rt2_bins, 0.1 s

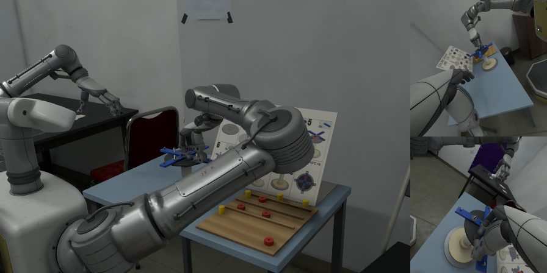R 539 -12 164, 0 2 -100, 4 100 2, 2, tips 18 38 122, 18 66 124, 7 47 72, -11 44 64. L 509 448 235, 0 0 -100, -36 93 0, 104, tips 6 35 118, 25 -136 118, 7 -137 118, -12 -138 114. Base. Camera -252 -830 611, 68 66 -31, 68 -73 -5

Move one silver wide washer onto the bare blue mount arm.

0 128 128 128 128 128 128 255 128 128 128 128 128 128 128 128 127 128 128 127 128 128 128 128 128 128 0 128 128 128 128 128 128 128 128 128 128 128 128 128 128 128
